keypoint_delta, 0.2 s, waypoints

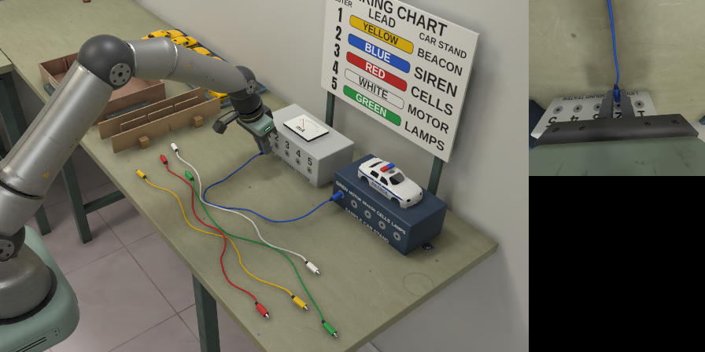R -2 868 1213, 25 95 19, -60 0 80, 12. Camera 919, 0 62 78, 100 0 0

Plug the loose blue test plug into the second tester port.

R511497510477505497491505478
